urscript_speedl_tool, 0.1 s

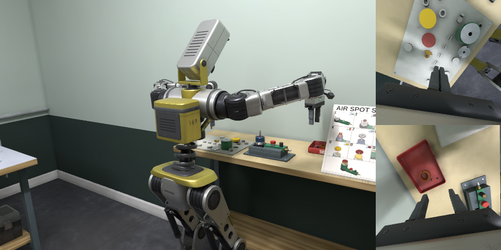R 594 383 1514, 0 100 0, -73 0 -69, 50. L 112 420 1729, 0 100 0, -41 0 -91, 2. Base. Camera 536, -1 23 97, 100 6 0

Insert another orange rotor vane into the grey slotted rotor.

speedl(in_tool([0.000, 0.000, 0.000, 0.00, 0.00, 0.00]), a=5) # right
rq_move(138) # right
speedl(in_tool([0.229, 0.100, -0.050, 0.00, -0.02, -1.34]), a=5) # left
rq_move(246) # left
set_base([0.000, 0.000, 0.00])
